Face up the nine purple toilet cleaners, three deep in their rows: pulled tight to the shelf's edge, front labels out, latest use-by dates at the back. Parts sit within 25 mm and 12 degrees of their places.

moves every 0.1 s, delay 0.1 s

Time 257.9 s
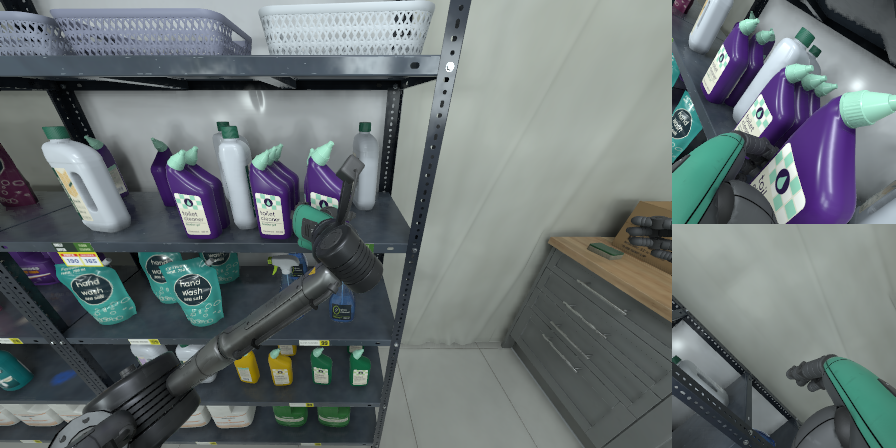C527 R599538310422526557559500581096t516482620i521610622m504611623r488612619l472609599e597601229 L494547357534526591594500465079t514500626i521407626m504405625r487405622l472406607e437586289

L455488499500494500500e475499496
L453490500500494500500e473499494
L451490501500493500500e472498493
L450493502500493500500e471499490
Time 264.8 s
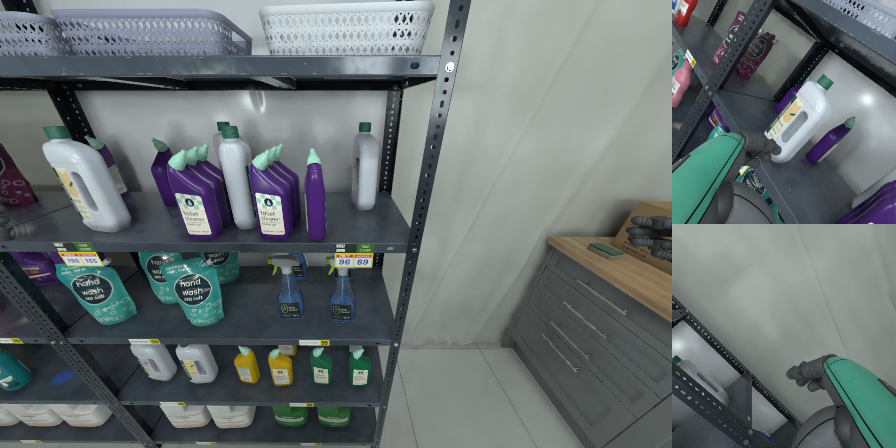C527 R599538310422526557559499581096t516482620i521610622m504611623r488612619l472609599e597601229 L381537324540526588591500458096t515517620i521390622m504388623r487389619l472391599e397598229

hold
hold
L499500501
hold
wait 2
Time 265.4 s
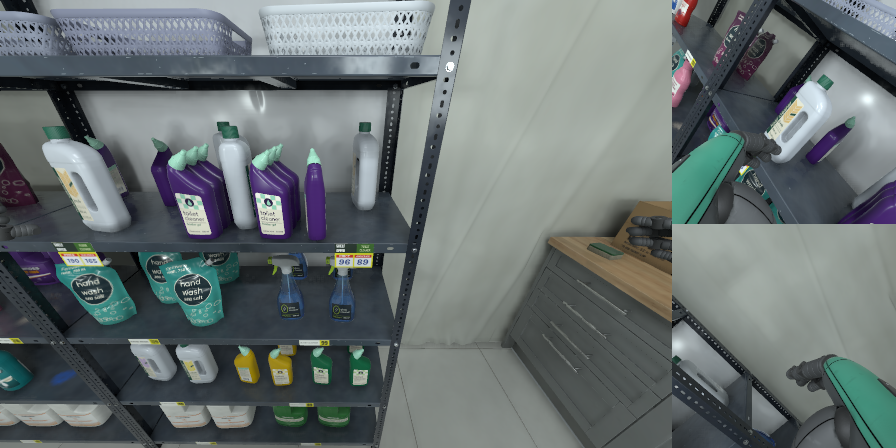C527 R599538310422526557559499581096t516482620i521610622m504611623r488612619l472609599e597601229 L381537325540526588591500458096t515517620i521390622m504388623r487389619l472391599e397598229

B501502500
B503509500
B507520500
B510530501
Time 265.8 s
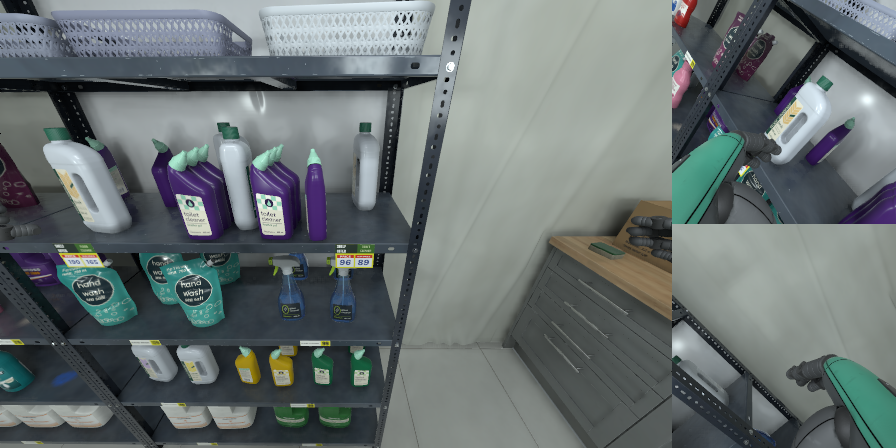C527 R598539310422525557559500581096t516482620i521610622m504611623r488612619l472609599e596601229 L381536325540526588591501458096t515517620i521390622m504388623r487389619l472391599e397598230

B514539501
B516548501
B519555501
B520559501
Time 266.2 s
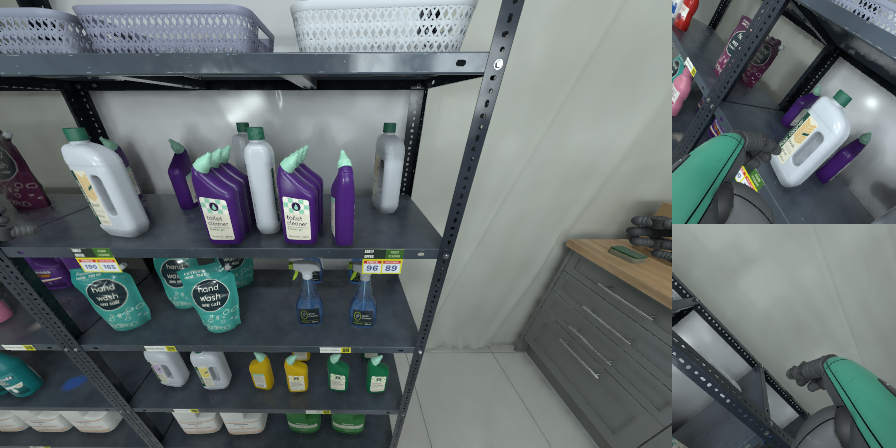C527 R599538310422526557559500581096t516482620i521610622m504611623r488612619l472609599e599601228 L381537325540526588591501458096t515517620i521390622m504388623r487389619l472391599e400598228

B522562501
B522564502
B522564502
B521562501
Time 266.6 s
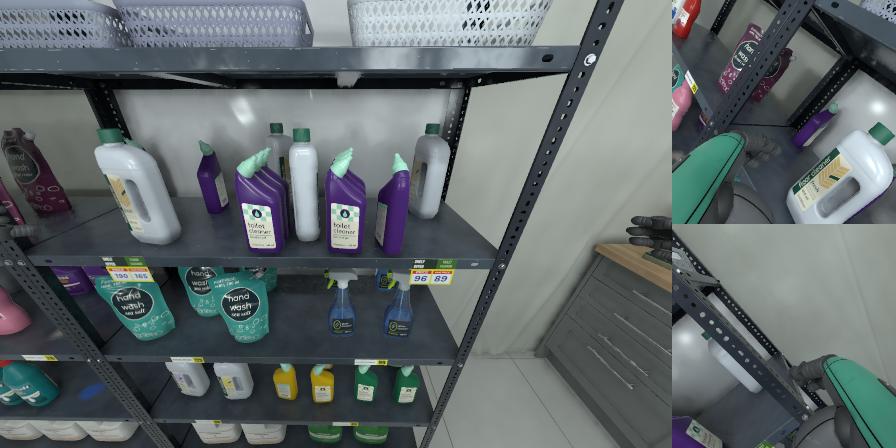C527 R599538310422526557559500581096t516482620i521610622m504611623r488612619l472609599e600601227 L381537325540526588591500458096t515517620i521390622m504388623r487389619l472391599e401598228

B520558501
B519553501
B516546501
B513538501
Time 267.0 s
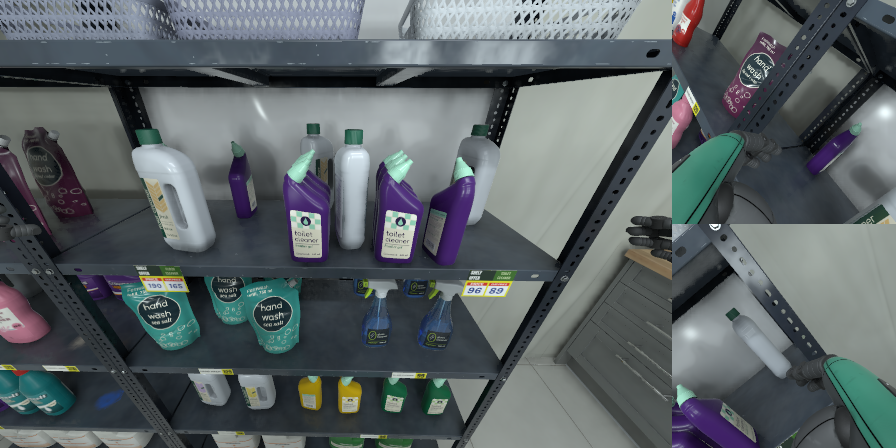C527 R599538310422526557559499581096t516482620i521610622m504611623r488612619l472609599e600601228 L381537325540526588591500458096t515517620i521390622m504388623r487389619l472391599e401598228

B510529501
B507520500
B503509500
hold
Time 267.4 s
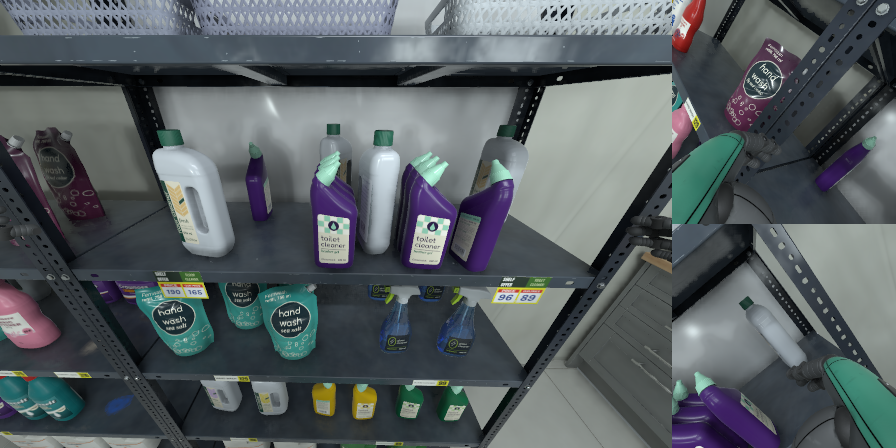C528 R599538310422526557559499581096t516482620i521610622m504611623r488612619l472609599e598601228 L381537325540526588591500458096t515517620i521390622m504388623r487389619l472391599e399598229

hold
hold
hold
hold
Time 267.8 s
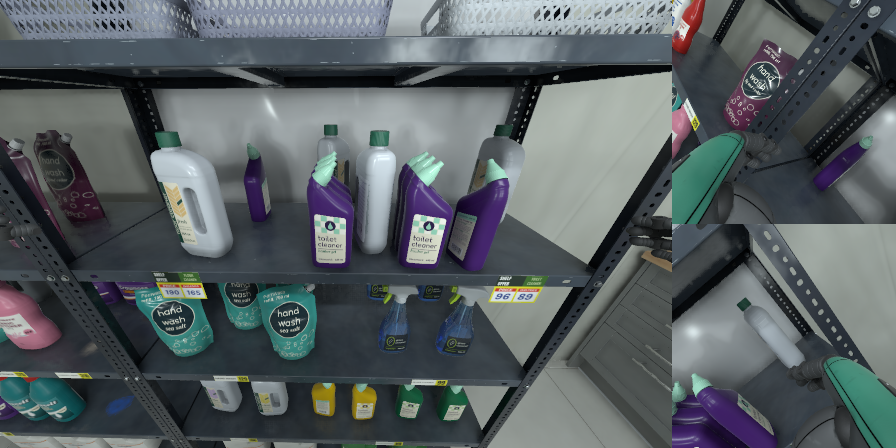C527 R599539310422526557559500581096t516482620i521610622m504611623r488612619l472609599e596601229 L381536325540526588591501458096t515517620i521390622m504388623r487389619l472391599e396598230

hold
hold
hold
hold
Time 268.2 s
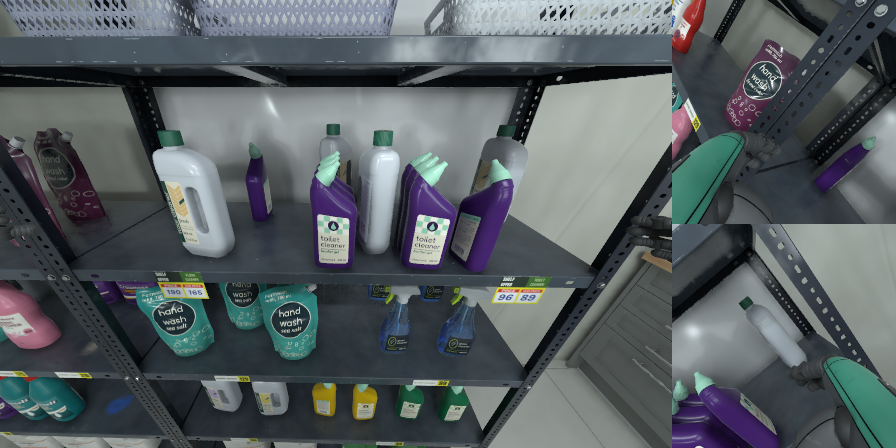C527 R599538310422526557559499581096t516482620i521610622m504611623r488612619l472609599e597601229 L381537325540526588591500458096t515517620i521390622m504388623r487389619l472391599e398598229

L504506510500499500500i500502501m500502501r500501501l500501501
L506515523500498500500t500495503i500507503m500508502r500507503l500506504
L508521533500497500500t500491505i500511504m500512503r500512502l500509506
L510524539500497500500t500490504i500511503m500511502r500512501l501511506
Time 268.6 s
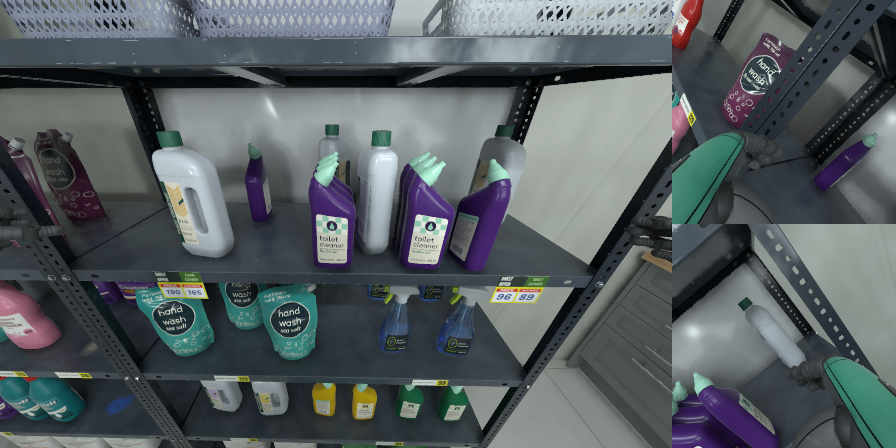C527 R599538310422526557559499581096t516482620i521610622m504611623r488612619l472609599e597601229 L383541331539526589592500460096t515515621i521394624m504393624r487393621l472394601e398599230

L511523540500497500500t500490502i500508501m500510501r500511500
L510520538500497500500t499492501i500505500m500505500r500506500l500507503
L507517538500497500500i500504500m500505500r500505500l500501501e501499519
L503515538500497500500t500496500i500504500m500504500l500501501e500497521
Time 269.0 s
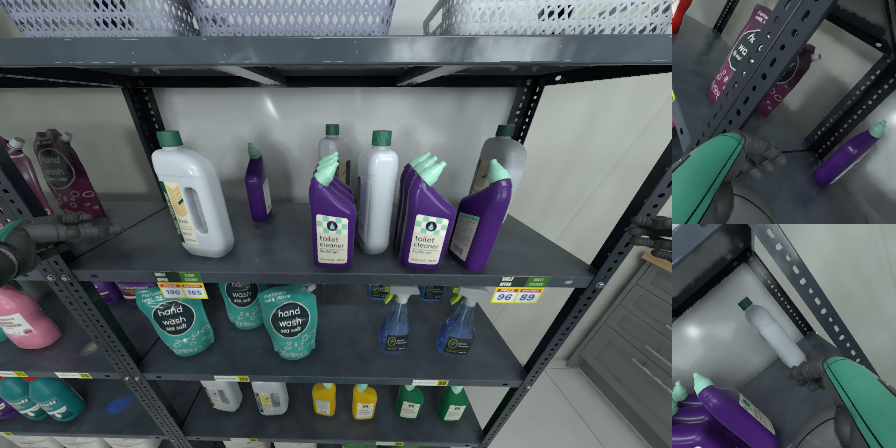C527 R599538310422526557559500581096t516482620i521610622m504611623r488612619l472609599e597601229 L387550348535526590593500464083t515503625i521405626m504404625r487405621l472404606e400600235

L499512539t500497500l500502501e500496525
L497509540500498500500t500499500i500499500m501500500e500495529
L494505542500497500500t500494501i500503501m500502500e500492533
L492502544500497500500t500499500i500501500m500501500e501490536
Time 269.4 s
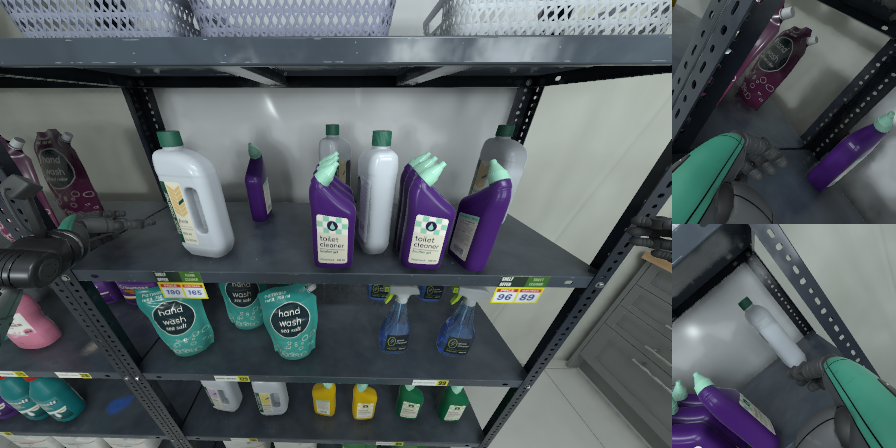C527 R599538310422526557559499581096t516482620i521610622m504611623r488612619l472609599e597601229 L387555365532526591594500467078t515500625i521407626m504407625r487407621l473408608e400598246

L491500547500497500500t500497500i500502500e503486539
L490500549500497500500t500489500i500505500m500503500e505484540
L490499547t501479499i500510500m500506499
L490499543500498499500t500503500i500498500m500499500
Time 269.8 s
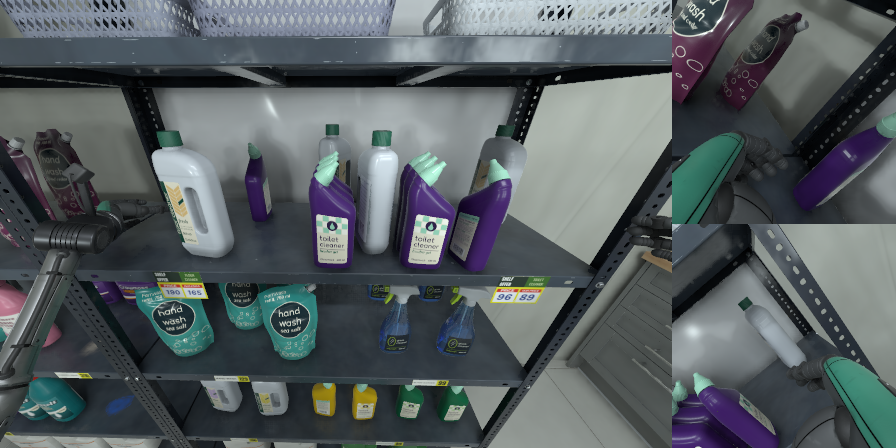C527 R599538310422526557559499581096t516482620i521610622m504611623r488612619l472609599e597601229 L383555386529526592595501470066t515492625i521412626m504410625r487407621l473408608e401593262

L492499534500497499500t500511499
L495499525
L497499513
hold
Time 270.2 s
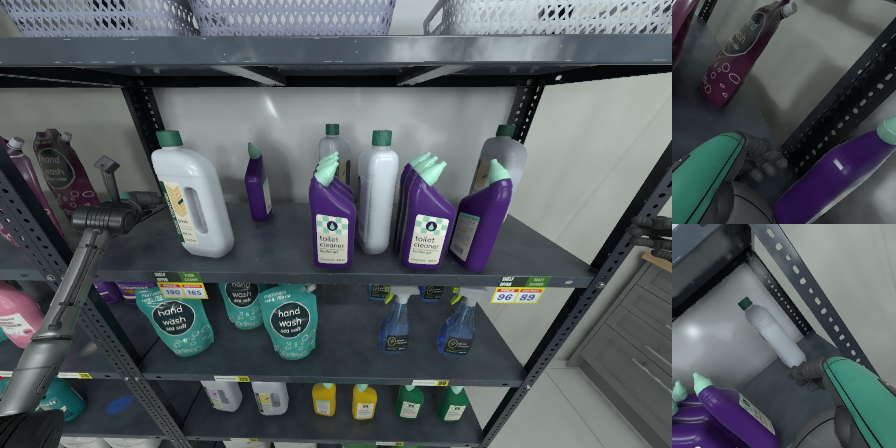C527 R599538310422526557559500581096t516482620i521610622m504611623r488612619l472609599e597601228 L381555399527526593596500472074t515497624i521408626m504408625r487407621l473408608e404587274

hold
L499499499
hold
hold
L493500510500502500500
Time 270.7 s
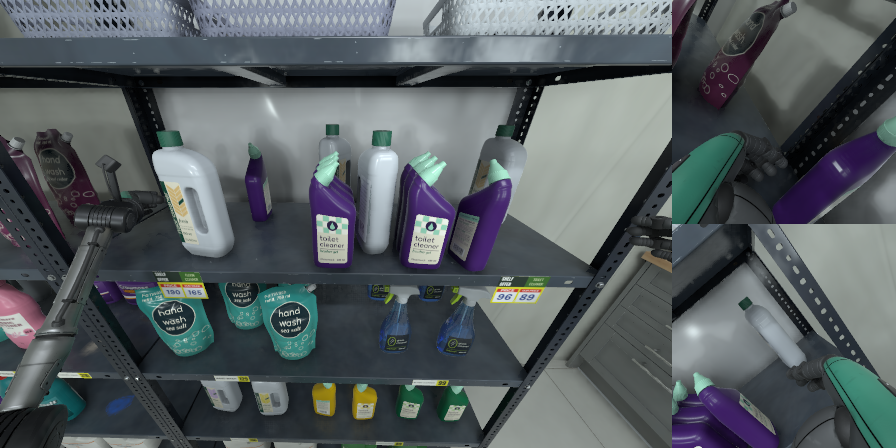C527 R599538310422526557559499581096t516482620i521610622m504611623r488612619l472609599e597601229 L380555400527526593596500472075t515498624i521408626m504408625r487407621l473408608e405586275

L488499520500504500500
L489498526
L494500529500502500500
L501500529
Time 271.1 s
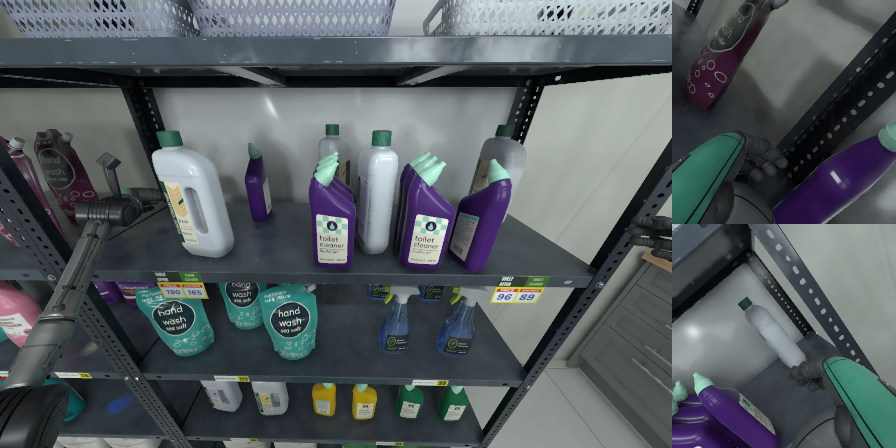C527 R599538310422526557559499581096t516482620i521610622m504611623r488612619l472609599e597601229 L377555407530526592595500469075t515498624i521408626m504408625r487407621l473408608e404580280

L507500526
L508500521
L507499516501500500500
L503499509
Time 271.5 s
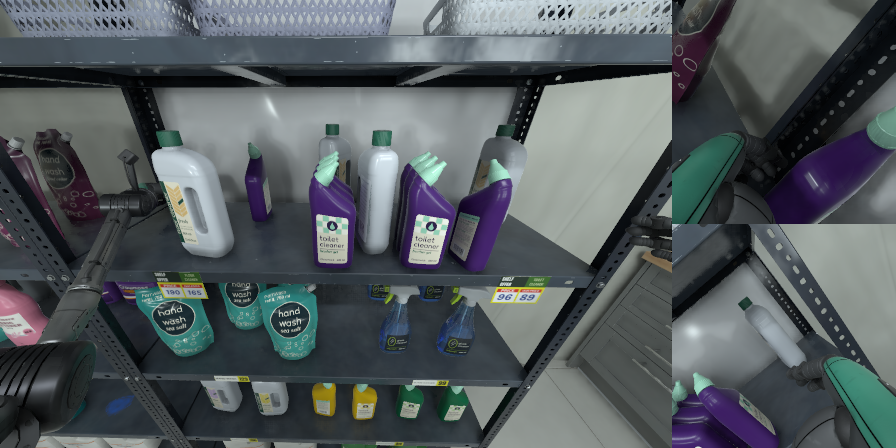C527 R599538310422526557559500581096t516482620i521610622m504611623r488612619l472609599e597601229 L379555418532526591595500467075t515498624i521408626m504408625r487407621l473408608e409572288

L501500503500500500500
hold
hold
Lt500496500m500503500r500504500l500503501
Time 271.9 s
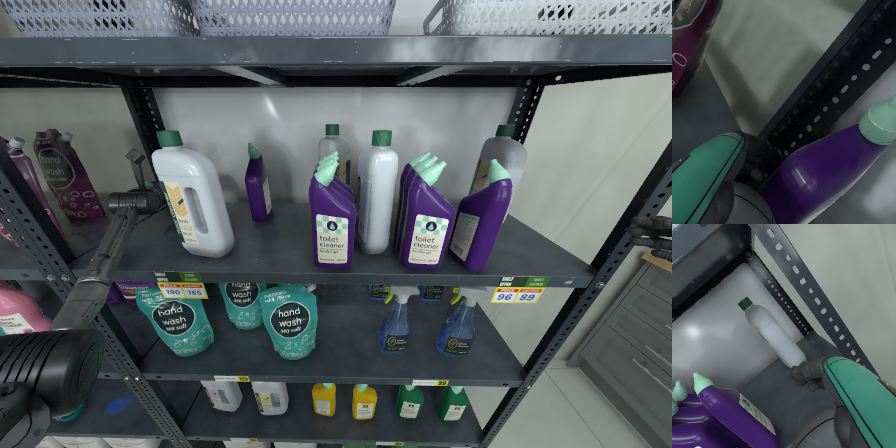C527 R599538310422526557559500581096t516482620i521610622m504611623r488612619l472609599e597601229 L380555420532526591594500467075t515498624i521408626m504408625r487407621l473408608e410570290

L500500501t500490500i500506499m500508500r500509500l500509501
Lt500487500i500510499m500512500r500513500l500512501
L500499501t500488500i500510500m500512500r500513500l500510500
L500499501t500489500i500511500m500512500r500512500l500509499
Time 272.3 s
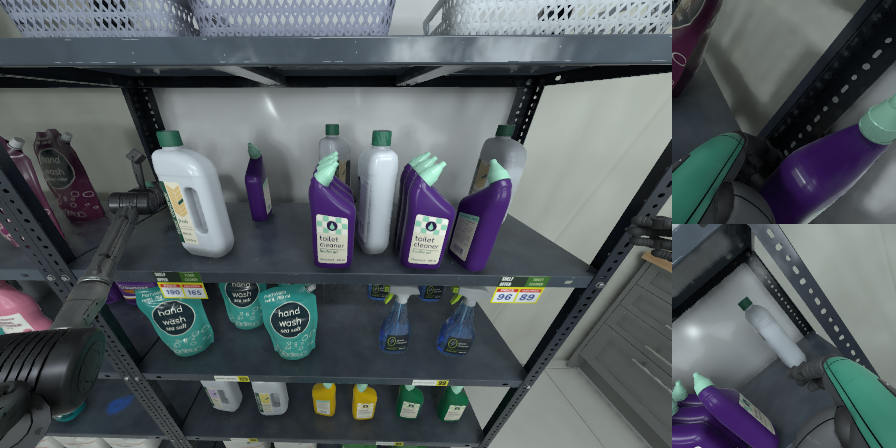C527 R599538310422526557559500581096t516482620i521610622m504611623r488612619l472609599e597601229 L380555420532526591594500467057t515488624i521416625m504418626r487418621l473419610e410570291

Lt500499500i500512500m500512500r500511500l500509500
Lt500503500i500512500m500501500r500505500l500504500
Lt501491499i500502500m500502499r501500500l500499500
Lt502476496i500504499m500502498r500499500
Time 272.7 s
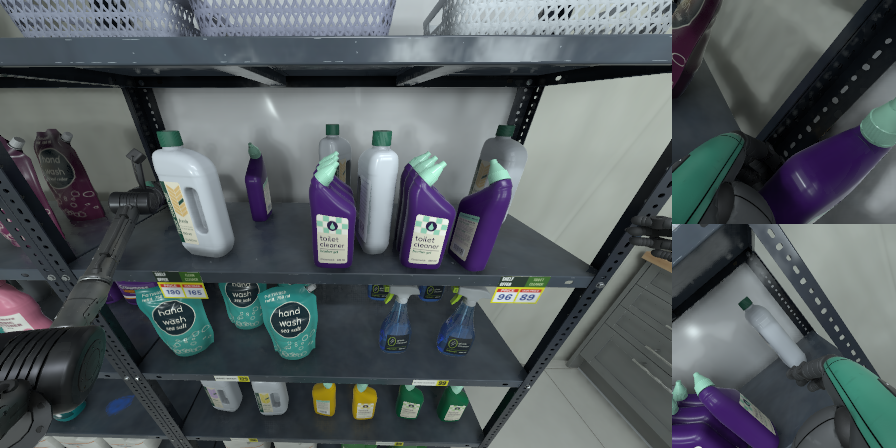C527 R599538310422526557559499581096t516482620i521610622m504611623r488612619l472609599e597601229 L380555421532526591595500467049t515489624i521426626m504425626r487428621l473427609e411570291

Lt502466493i500508498m500507498r500502500
Lt502471494i500511498r500504499
Lt501472493i500517497m501512497r500506499l500503500
hold
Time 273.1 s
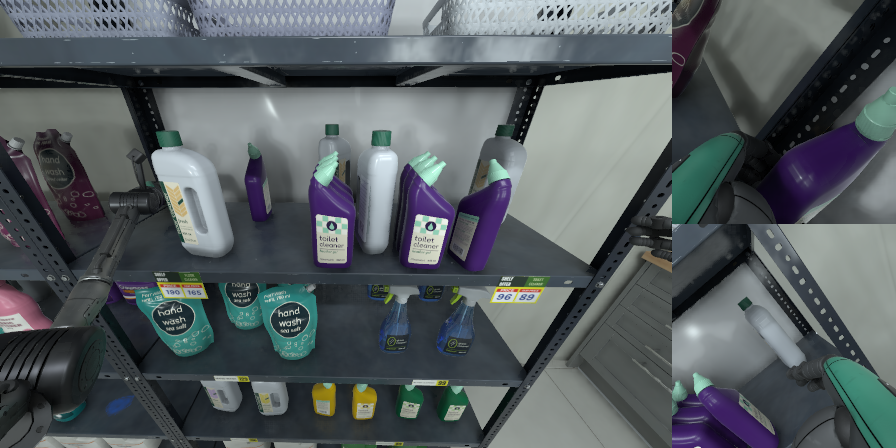C527 R599538310422526557559500581096t516482620i521610622m504611623r488612619l472609599e597601229 L380555421532526591594500467044t516482624i521422626m504424626r487426622l473425609e410570291

R498500500
R490506502500497500500 L500496499
R480514505500493500500 L500493498
R468520507500489500500 L501488491500502500500
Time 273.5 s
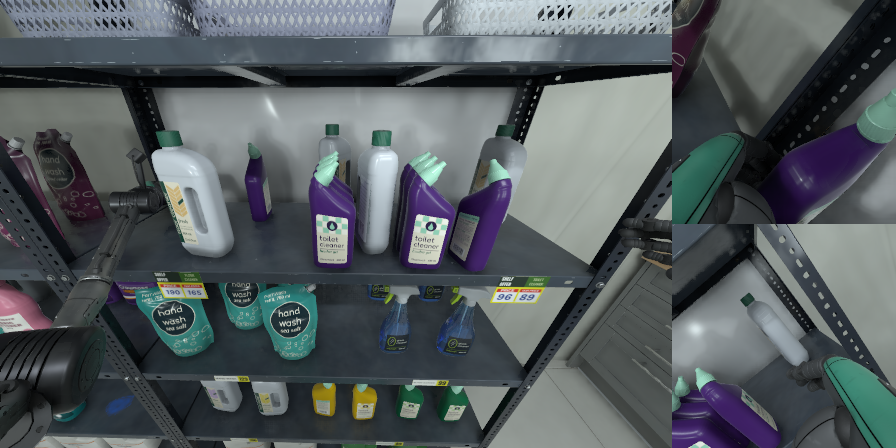C527 R596540310420526555557500582096t516482620i521610622m504611623r488612619l472609599e596601228 L380555421532526591595500467044t515483624i521424626m504424625r487427622l473428609e410570291

R460523509500486500500 L504484481501504500500e485510486
R454521509500484500500 L507480467501507500500
R450517509500483500500 L510479457500509500500
R450510509500483500500 L511479450500511500500
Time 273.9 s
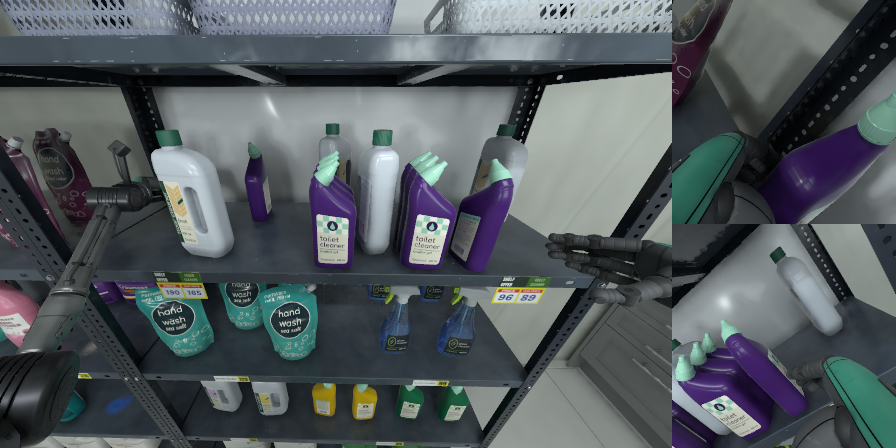C528 R577549314411526537538500593096t516482620i521610622m504611623r488612619l472609599e589605227 L382549410538526589592500461044t514483624i521424626m504425625r487427622l473428609e405574285

R451504509500483500500 L513482449500512500500
R453501509500485500500 L513487448501512500500
R454499508500486500500 L513492448501512500500
R454499507500487499500 L513497447500512500500
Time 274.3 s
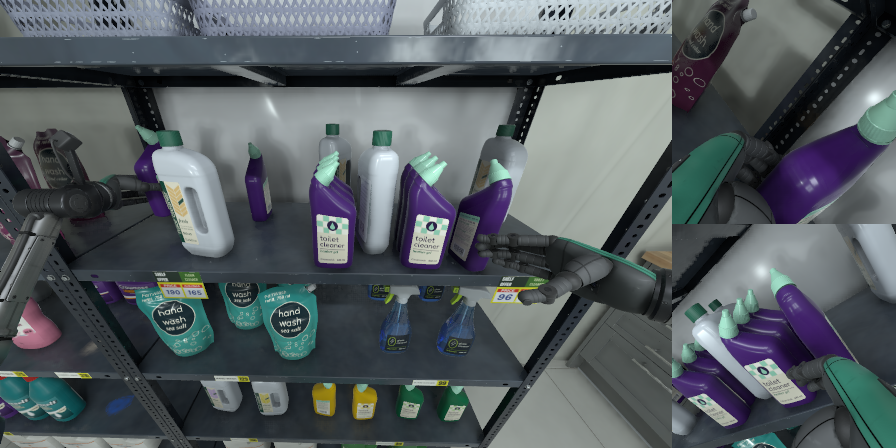C527 R556551317404526514515500599096t516482620i521610622m504611623r488612619l472609599e589606232 L387544389551526582585500447044t514483624i521424626m504425625r487427622l473428609e395581270

R455499505500489499500 L513499446500513500500
R456499504500490500500e497499518 L513500446500513500500
R457499503500491500500e495500519 L513499447500512500500
R458500503500493500500 L512498450500511500500t504471493i499515497r501506499
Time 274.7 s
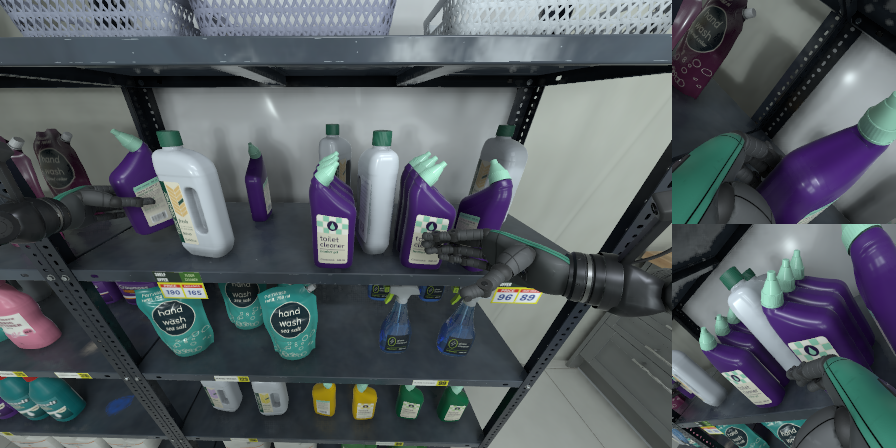C527 R536551319403526497497500600096t516482620i521610622m504611623r488612619l472609599e590605240 L393544366564526572575500433044t514483624i521424626m504425625r487427622l473428609e390587252

R458500503500494500500 L512497454500511499500
R455499503500495500500 L512495456500511499500
R452500502500496500500 L512495457500511500500
R452500500500497500500 L513494454501511500500
